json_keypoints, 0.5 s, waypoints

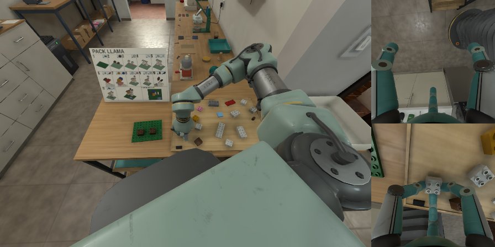R 369 -162 871, 1 0 -100, -65 -76 0, 22, tips 0 -24 145, 17 14 145, -10 6 141. L 291 449 1166, 0 0 -100, 0 -100 0, 142, tips 0 82 147, 71 -41 147, -71 -41 147. Base. Head -27 56. Camera 88 -31 1437, 50 -25 -83, -45 -89 0
{"right": {"points": [367.6, -161.7, 991.0, 382.1, -146.0, 871.1, 354.9, -178.1, 871.0], "thumb": [0.0, -23.9, 145.5], "index": [16.7, 14.2, 144.7], "middle": [-9.8, 5.6, 140.8]}, "left": {"points": [291.0, 449.6, 1286.2, 290.9, 368.2, 1166.4, 290.7, 530.3, 1166.0], "thumb": [0.0, 82.0, 146.6], "index": [71.1, -41.0, 146.5], "middle": [-71.1, -41.0, 146.5]}, "base": [0.0, 0.0, 0.000], "head": [-0.468, 0.978]}

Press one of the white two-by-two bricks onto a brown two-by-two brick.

{"right": {"points": [410.4, -96.7, 1021.8, 420.4, -87.1, 901.8, 400.8, -106.5, 901.8], "thumb": [0.0, -12.1, 140.7], "index": [7.4, -1.9, 138.5], "middle": [-6.8, 3.6, 139.8]}, "left": {"points": [290.9, 449.3, 1286.4, 290.7, 367.8, 1166.7, 290.6, 529.9, 1166.2]}, "base": [0.1, 0.2, 0.000]}
